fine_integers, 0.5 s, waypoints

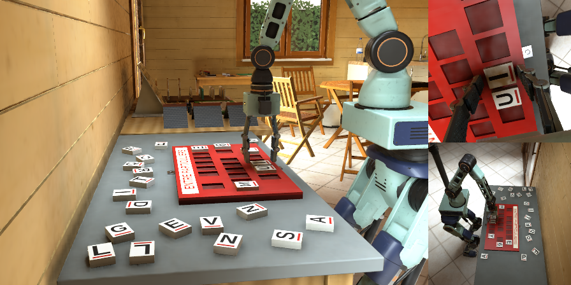R 349 -87 39, 0 0 -100, -100 -1 0, 66. Base. Camera 624 1071 359, -12 -97 -23, -99 12 0
34866,-8703,3896,22313,-22079,23,6590,0,0,0

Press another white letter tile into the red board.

34771,-8738,8406,22308,-22075,-20,6591,-1,1,0
